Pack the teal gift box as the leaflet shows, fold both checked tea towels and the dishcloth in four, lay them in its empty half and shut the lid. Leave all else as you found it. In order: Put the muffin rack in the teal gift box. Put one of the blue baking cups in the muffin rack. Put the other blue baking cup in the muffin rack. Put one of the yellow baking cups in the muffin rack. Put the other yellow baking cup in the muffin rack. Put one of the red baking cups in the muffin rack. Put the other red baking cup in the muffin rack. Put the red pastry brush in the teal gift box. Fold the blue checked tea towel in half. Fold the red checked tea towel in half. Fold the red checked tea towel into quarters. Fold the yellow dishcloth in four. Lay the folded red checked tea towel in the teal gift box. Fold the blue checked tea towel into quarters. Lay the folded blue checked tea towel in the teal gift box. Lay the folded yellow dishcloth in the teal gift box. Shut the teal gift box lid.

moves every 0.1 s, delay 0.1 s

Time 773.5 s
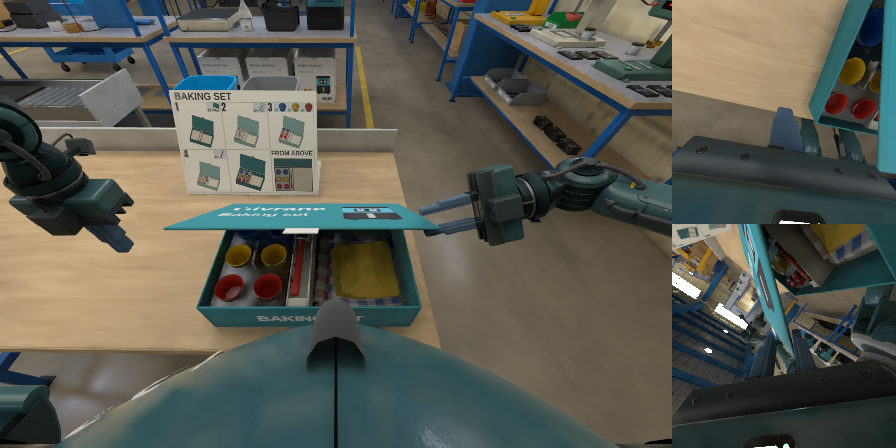C549 R533581314405531491530575442023e629549260 L408592309500600500600500501000e366539247 E500549

R499516490508499497500
R500516491508499496500
R500516492508498496500
R500517492508498496503
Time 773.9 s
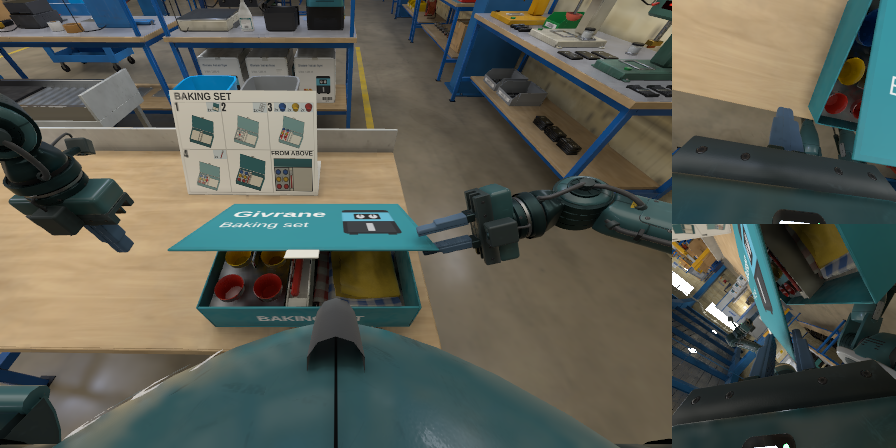C549 R532588310407536494534581452023e630550257 L408592309500600500600500501000e365539247 E500549

R500517492508499497500
R500517493509499497500
R500518494509499496500
R500517494508499496500
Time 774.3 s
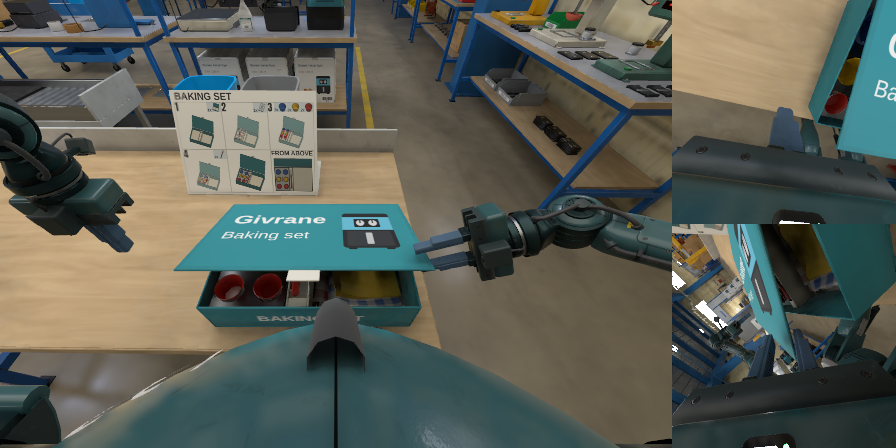C549 R532596306409542498540585465026e631550254 L408592309500600500600500501000e366539247 E500549

R500514496506499497500
R500509498504499498500
R500505499
hold
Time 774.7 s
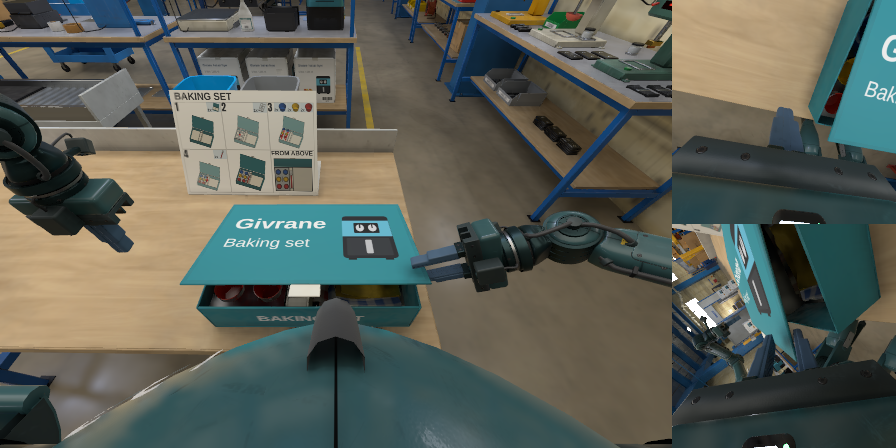C549 R532601304411546500544586473026e631551254 L408592309500600500600500501000e365539247 E500549

hold
hold
R500503500501500500500
R500507499502500500500
R500510499503500500500
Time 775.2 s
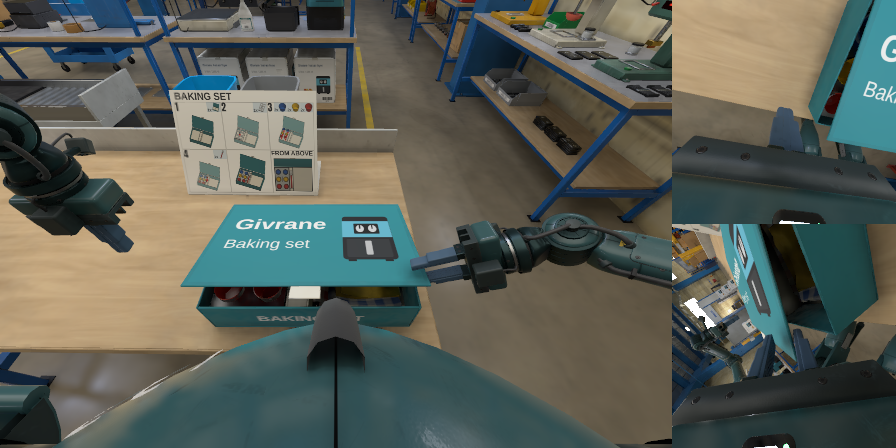C549 R532602304411546500544586473026e631551254 L408592309500600500600500501000e366539247 E500549

R500512499504500500500
R500512498504500499500
R500511499504500499500
R500509499504500500500
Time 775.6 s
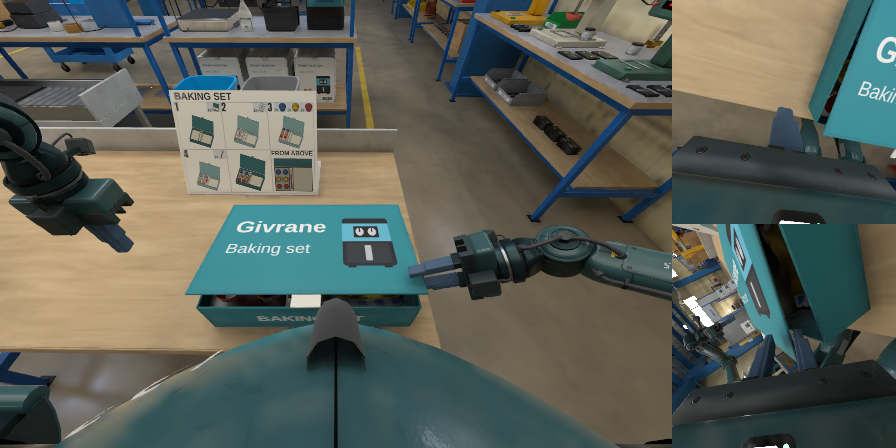C549 R532608303411546503545587479026e631553254 L408592309500600500600500501000e366539247 E500549

R500508499504500500500
R500506499504500499500
R500504499504500499500e500507494
R501502499504500500500e500508492
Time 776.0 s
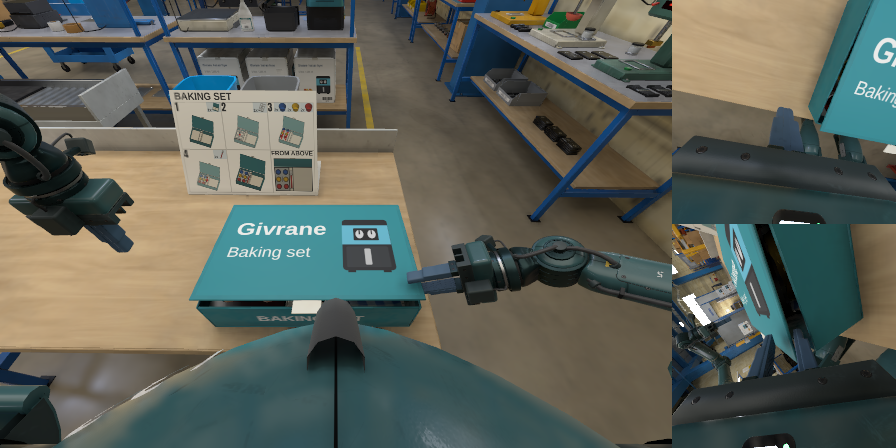C549 R532611303412546506545588484026e631555252 L408592309500600500600500501000e366539247 E500549

Re501504494
R502499499501500500500
R503498499
R504498500e502500494
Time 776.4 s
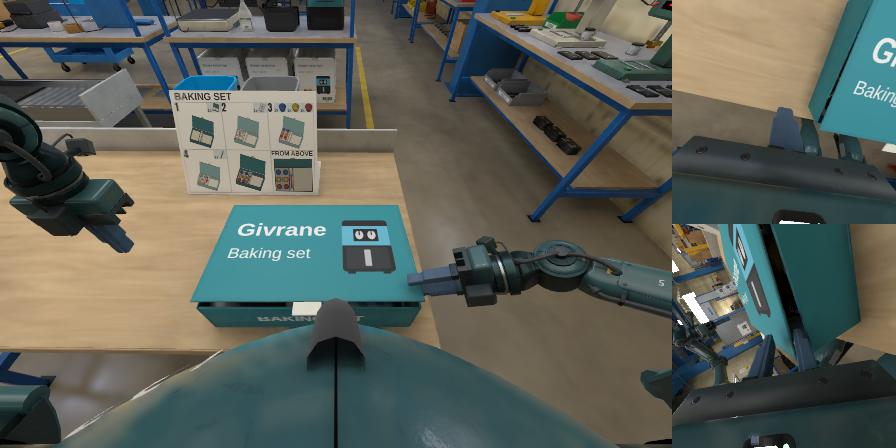C549 R533611302412546507545588487026e631555250 L408592309500600500600500501000e366539247 E500549

R505497500e501501494
R505497499e501500494
R505497499e501498495
R505498500e501500495
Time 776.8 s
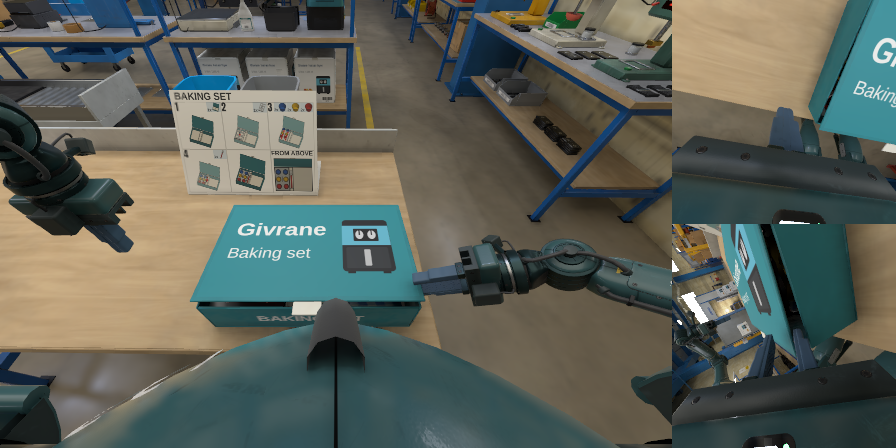C549 R535610302412546507545588487026e631555248 L408592309500600500600500501000e365539247 E500549

R505498500e501500495
R504498499e501499495
R504497500e501499495
R505497500e501500494
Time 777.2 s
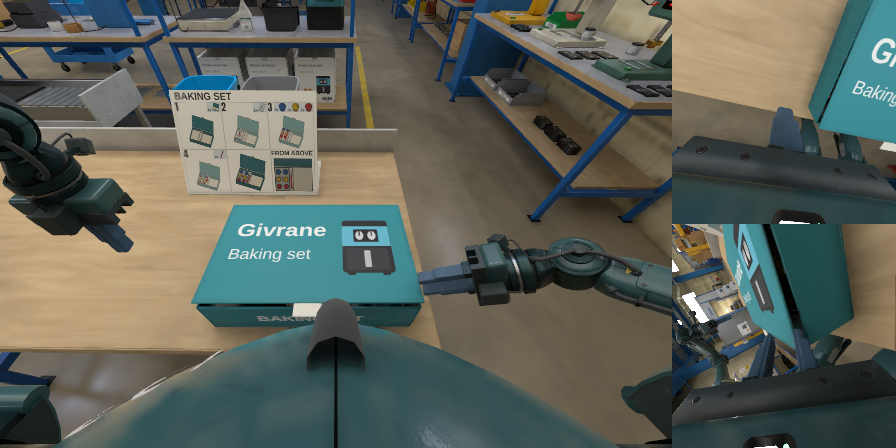C549 R537609302412546507545588487026e632555246 L408592309500600500600500501000e365539247 E500549

R506497499e501499494
R507497499e501500493
R508496499e501501491
R511494499e501500489
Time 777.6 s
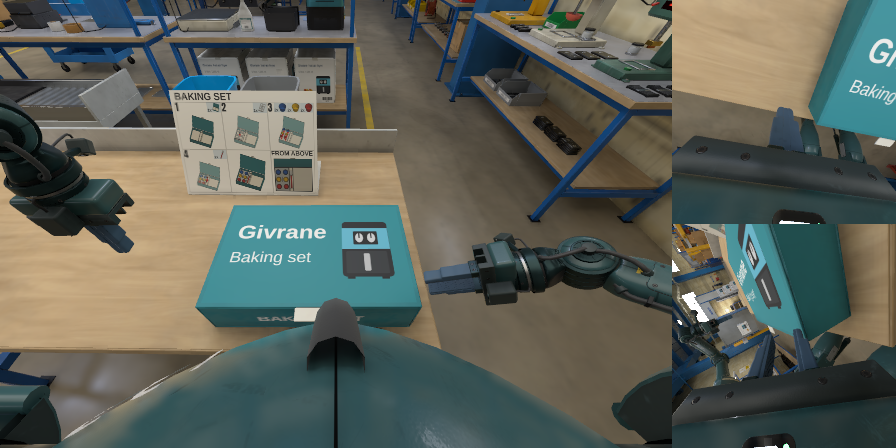C549 R540608302412546507545588487026e632555244 L408592309500600500600500501000e366539247 E500549

R514493499e501499487
R515492498e501499485
R516491498e500501485
R514493499e500502487
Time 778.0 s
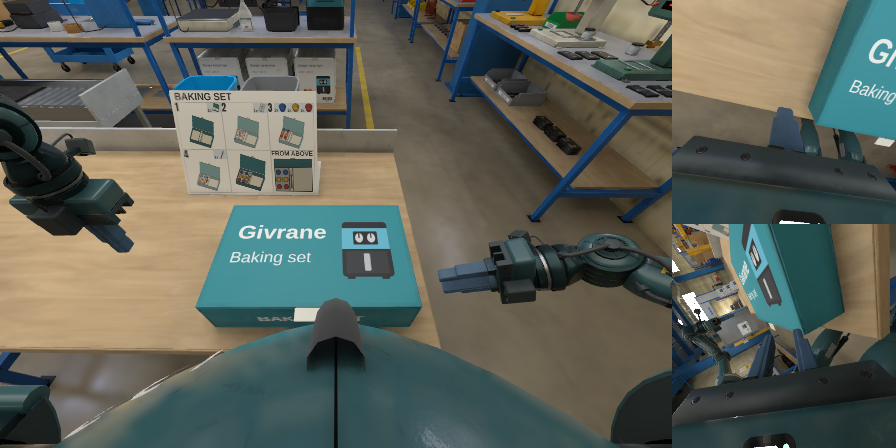C549 R545605301412546507545588487026e633555238 L408592309500600500600500501000e366539247 E500549

R511494500e500502490
R506496500e500501494
hold
hold
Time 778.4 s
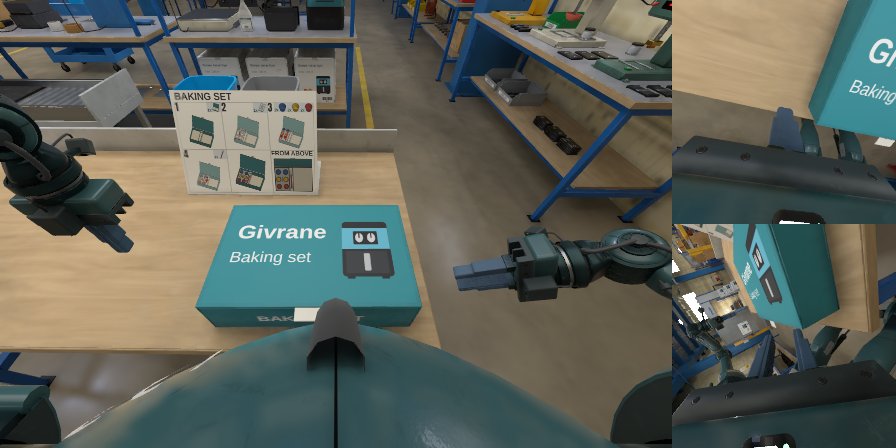C549 R550602301412546507545588487026e633555234 L408592309500600500600500501000e366539247 E500549

R500500500
hold
R500500500500500500506 L500500500500500500510
R502497500 L499499499500500500509
R504493500500500500514 L498497497500500500520
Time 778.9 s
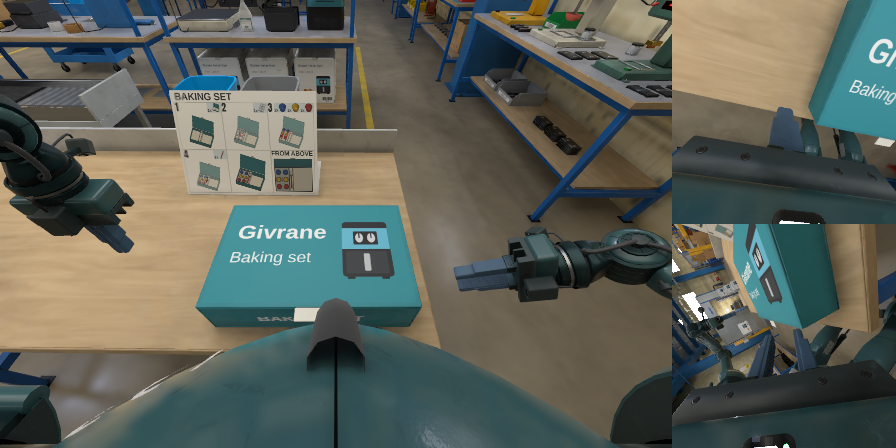C549 R550602301412546507545588487026e633555234 L408592309500600500600500501002e366539247 E500549

R506488499e498511487 L497494495
R508485498500500500509e496517484 L495492494500500500528
R509483498e496514487 L495492494
R509483499500500500509 L495492494500500500524
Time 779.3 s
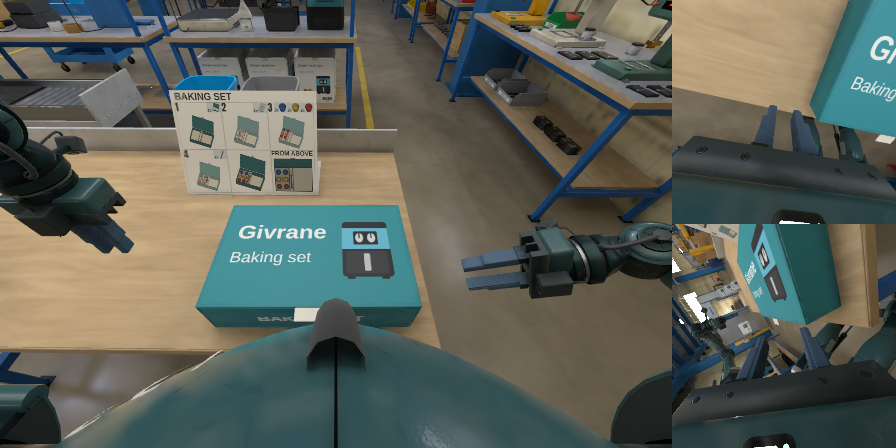C549 R553597301412546508545588487049e632559229 L407589307500600500600500501026e365539245 E500549

R509483499 L494492494
R509483499500499500508 L495492494500500500520
R508483499 L495492494
R508483499500500500504 L495493494500500500511
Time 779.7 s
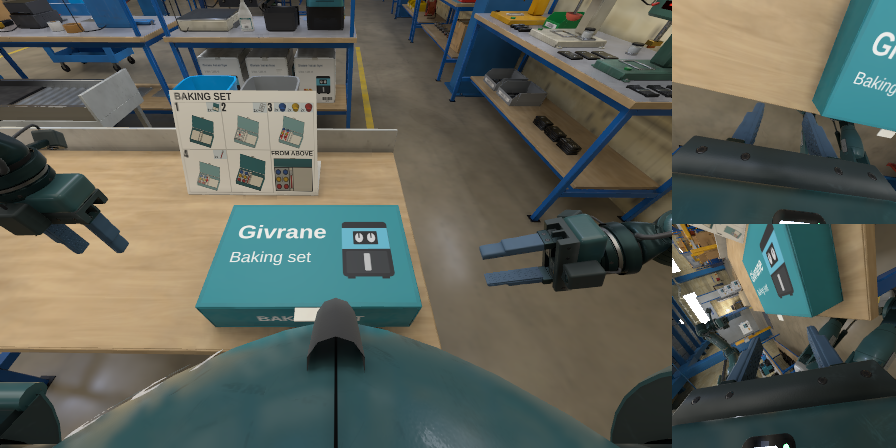C549 R557589301412546507545588487066e631562226 L404585304500600500600500501063e365540240 E500549

R507486499 L496494495
R505490499 L497495497
R503495500 L498497499
R501498500
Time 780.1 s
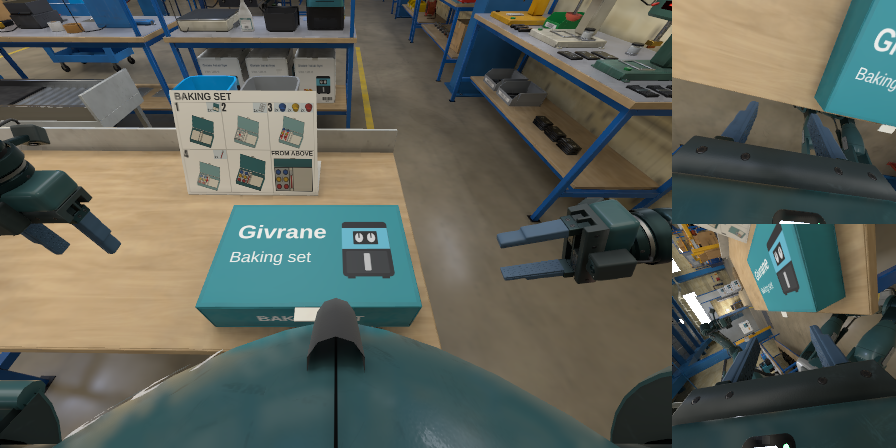C549 R560584300412546507545588487070e630563225 L403583303500600501600500501069e364540239 E500549

hold
hold
hold
hold
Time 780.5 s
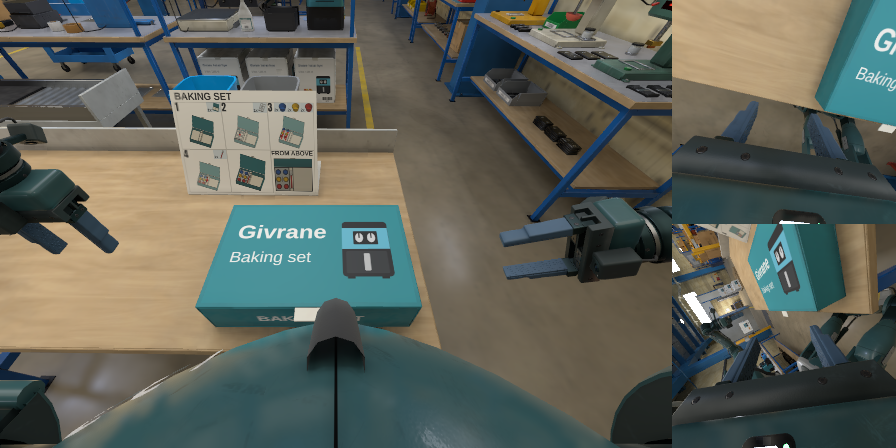C549 R560583300412546507545588487070e630564225 L403583302500600500600500501069e364540238 E500549

hold
hold
hold
hold
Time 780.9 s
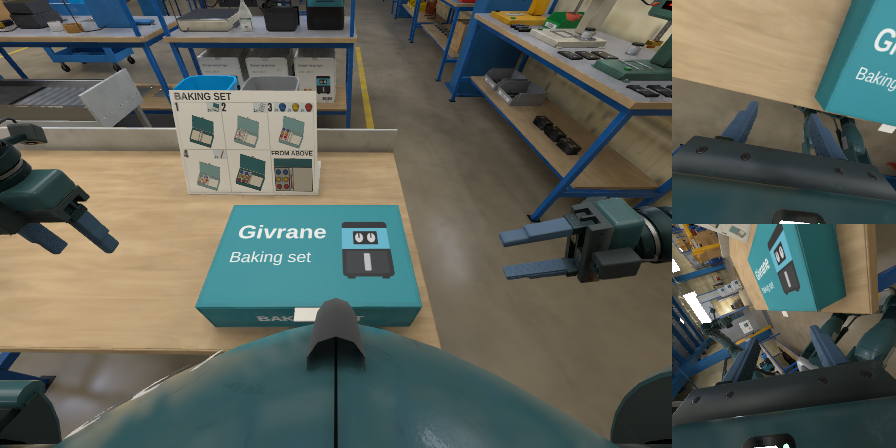C549 R560583300412546507545588487070e630563225 L403583302500600500600500501069e364540238 E500549

done
